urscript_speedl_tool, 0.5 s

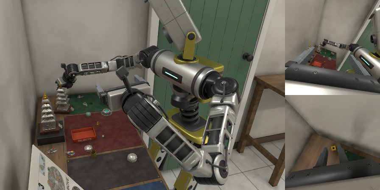R -466 688 1347, -50 78 38, 60 0 80, 30. L -56 309 661, -37 7 93, 92 -12 38, 110. Base. Camera 750, 3 46 89, 100 -6 0

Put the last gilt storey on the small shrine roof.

speedl(in_tool([-0.030, -0.002, 0.084, 0.01, 0.01, 0.01]), a=5) # right
rq_move(185) # right
speedl(in_tool([0.000, 0.000, 0.000, 0.00, 0.00, 0.00]), a=5) # left
rq_move(0) # left
set_base([0.000, 0.000, 0.000])
